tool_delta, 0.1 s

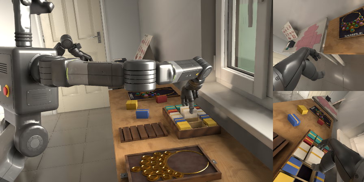R 195 397 1052, 0 100 0, -13 0 99, 57, tips 15 10 125, 24 83 126, 7 83 126, -10 43 55, -22 42 51. L -337 294 1581, 0 100 0, -72 0 -70, 47, tips 15 -16 125, 24 -78 125, 6 -78 126, -10 -40 66, -22 -39 59. Base. Camera 466, -2 28 96, 100 8 0

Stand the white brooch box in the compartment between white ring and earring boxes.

R500500505500500500485t500509499i500496500m500496499r500500500l501500500 L500500500500500500500t500500500i500500500r500500500l500500499 B500500500
